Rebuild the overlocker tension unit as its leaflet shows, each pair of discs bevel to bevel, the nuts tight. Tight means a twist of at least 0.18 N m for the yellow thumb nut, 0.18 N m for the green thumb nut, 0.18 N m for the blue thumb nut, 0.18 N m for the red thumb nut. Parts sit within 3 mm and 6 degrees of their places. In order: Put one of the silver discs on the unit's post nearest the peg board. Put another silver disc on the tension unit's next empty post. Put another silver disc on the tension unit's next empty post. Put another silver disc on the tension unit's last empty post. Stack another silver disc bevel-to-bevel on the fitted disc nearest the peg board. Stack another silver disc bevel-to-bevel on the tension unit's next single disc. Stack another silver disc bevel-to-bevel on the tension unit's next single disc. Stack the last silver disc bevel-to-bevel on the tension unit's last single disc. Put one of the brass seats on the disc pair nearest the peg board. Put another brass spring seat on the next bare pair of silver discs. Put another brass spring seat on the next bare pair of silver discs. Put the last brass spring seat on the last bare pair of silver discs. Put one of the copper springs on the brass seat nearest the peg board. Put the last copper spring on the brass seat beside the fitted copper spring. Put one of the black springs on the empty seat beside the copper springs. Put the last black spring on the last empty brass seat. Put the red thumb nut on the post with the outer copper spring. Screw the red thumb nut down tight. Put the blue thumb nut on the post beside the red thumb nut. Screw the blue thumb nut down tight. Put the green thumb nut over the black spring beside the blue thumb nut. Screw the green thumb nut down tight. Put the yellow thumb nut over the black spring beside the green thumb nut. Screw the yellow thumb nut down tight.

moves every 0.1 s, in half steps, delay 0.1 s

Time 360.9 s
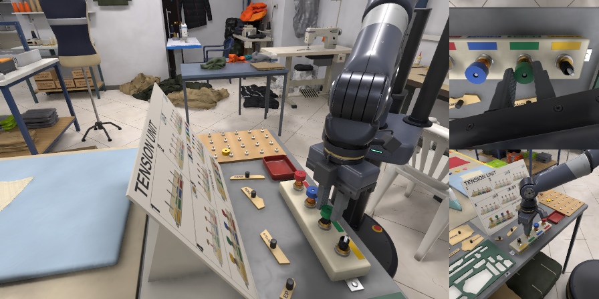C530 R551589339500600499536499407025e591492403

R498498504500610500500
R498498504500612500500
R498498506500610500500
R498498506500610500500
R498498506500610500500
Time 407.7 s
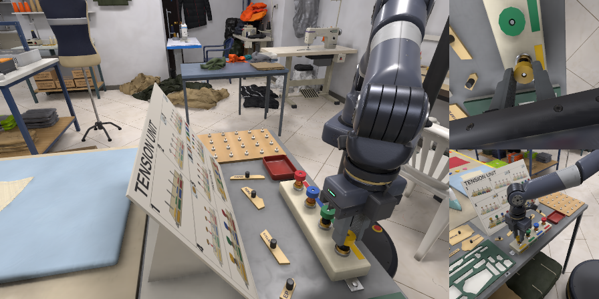C530 R554589324501600499598500521025e591502394

R500498502500518500500
R500498504
hold
R500498504500508500500
R500498504500534500500
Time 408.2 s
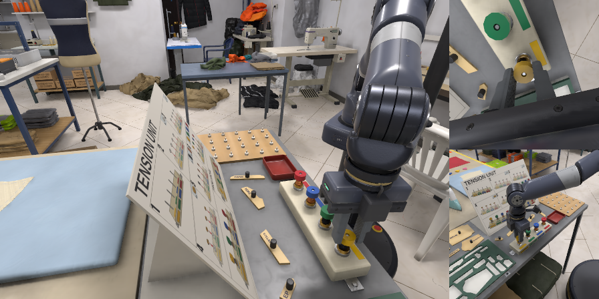C530 R554589324501600500600499501025e591502394

R500498504500558500510
R500498502500546500507
hold
hold
R500498502500494500500
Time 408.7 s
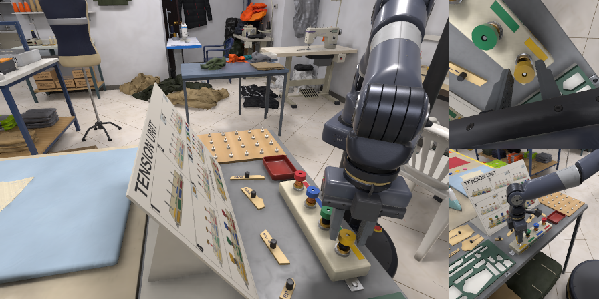C530 R554589324501600500596499471033e591502394

R500498502500456500500
R500498502500416500500
R502498504498398500500
R502498504498396500500
R500498502500394500500
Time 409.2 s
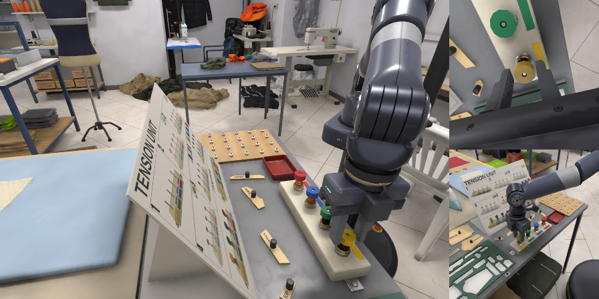C530 R554589324500600500598500522033e591502394

R500500502500396500500
R500500502500396498500
R500496502500396498500
R500498502498394500500
R500498502498394500500
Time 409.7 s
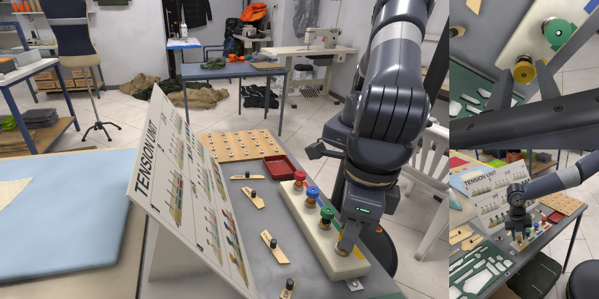C530 R554589324501600500536500593033e591502394

R500498502500396500500
R500498502500396498500
R500498502500396498500
R500498504500396500500
R500498504498394500500
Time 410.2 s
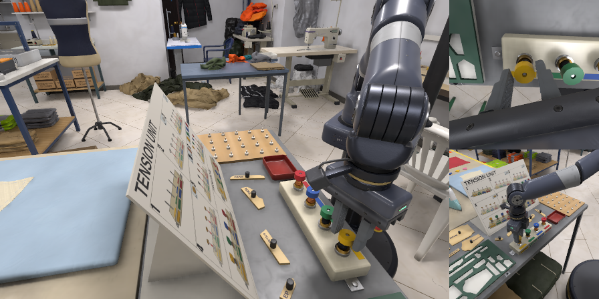C530 R554589324501600500443501582033e591502394

R500498502498402500500
R500498502500438500500
hold
hold
R500498502500500500493
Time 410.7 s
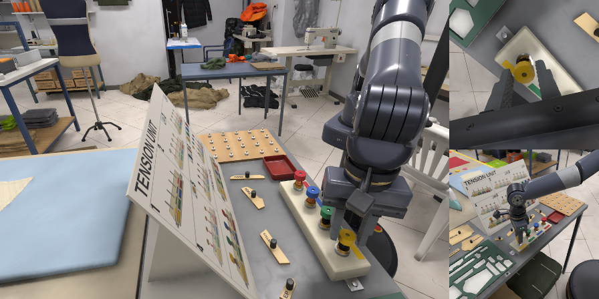C530 R554589324501600500404501529033e591502394

hold
R500498502500500500493
R500498502500500500493
hold
R500498502498500500493
R500498502498500500504
hold
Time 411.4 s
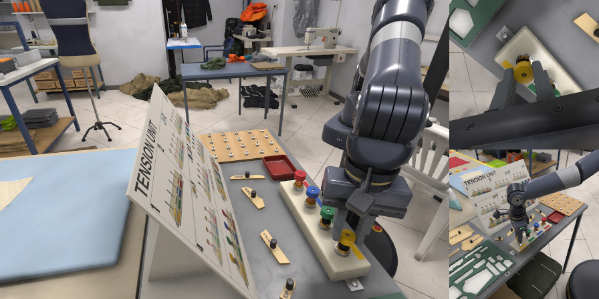C530 R554589324501600500404501528025e591502394

R500498502500500500500
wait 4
R500498502500544500500
R500498502500588500500
R500498504500608500500
R502498504500610500504
R500498504500608500500
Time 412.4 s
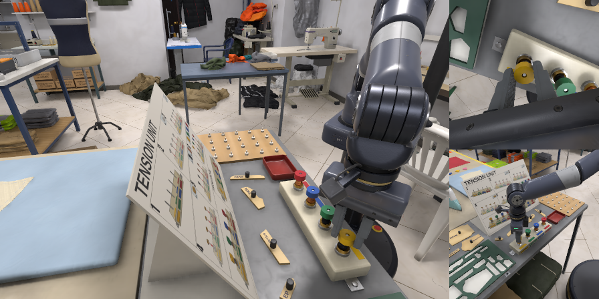C530 R554589324501600500430501572026e591502394

R500498502500608500504
R500498502500608500504
R500498502500608502500
R500500502502610502500
R500500502502608500500
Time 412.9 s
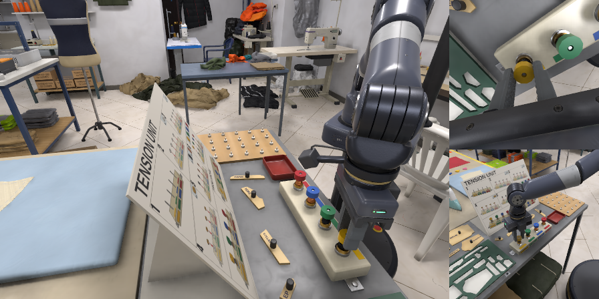C530 R554589324501600499522501598026e591502394

R502500502500606500504
R500498502500606500504
R500498502500596500500
R500498504500586500500
R500498502502578500500
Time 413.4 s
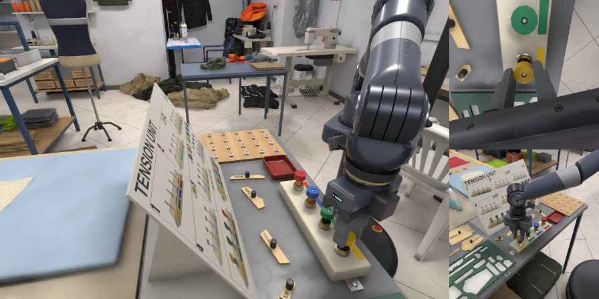C530 R554589324501600499592500539027e591502394

R500498502502572500500
R500498502500544500500
hold
hold
R500498504500502500504
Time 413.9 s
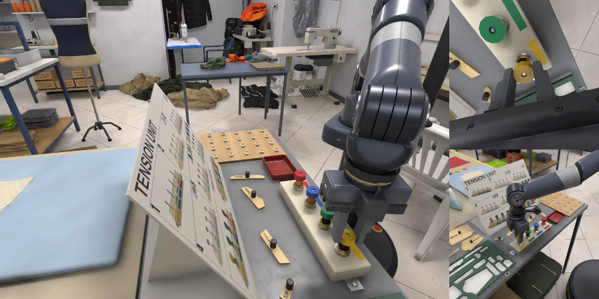C530 R554589324501600500600499492026e591502394

R500498504500502500510
R500498504500502500509
hold
hold
hold
hold
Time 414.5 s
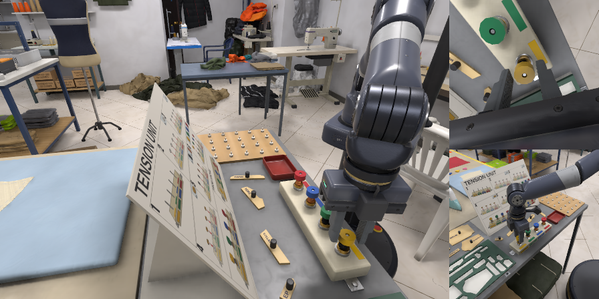C530 R554589324501600500600499491035e591502394

R500480502
R500460502500500500531
R500438502
R500426502
R500428502
R500444502
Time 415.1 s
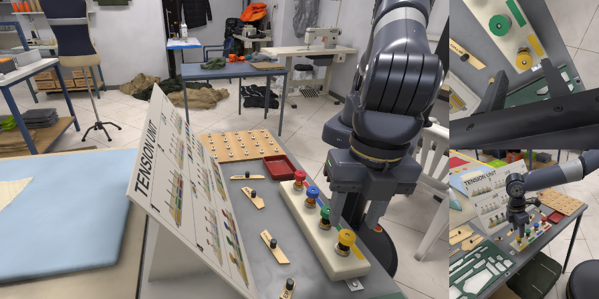C530 R554578324501600500600499491053e592498396

R500460502
R500470502
R500480502
R500490502
R500494502
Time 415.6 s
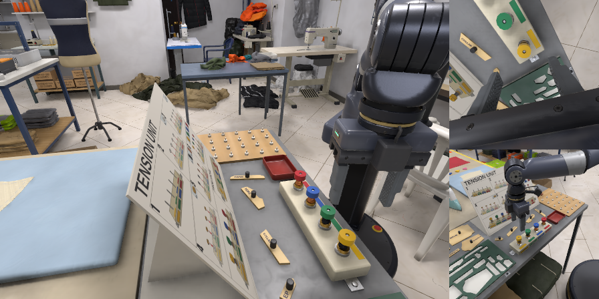C530 R554567324501600500600499491066e593496397

hold
hold
hold
hold
hold
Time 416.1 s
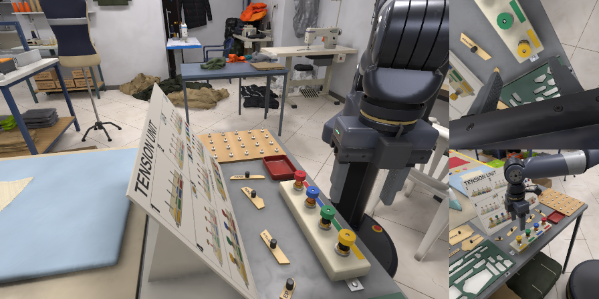C530 R554567324501600500600499491066e593496397

hold
hold
hold
hold
hold
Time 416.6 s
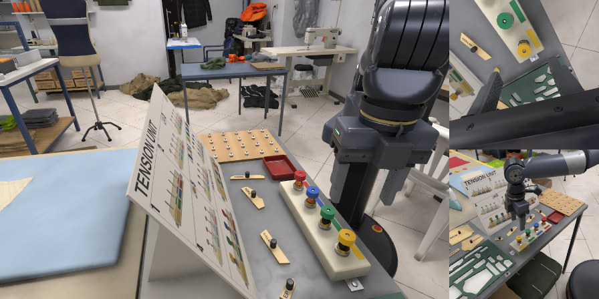C530 R554567324501600500600499491066e593496397

done
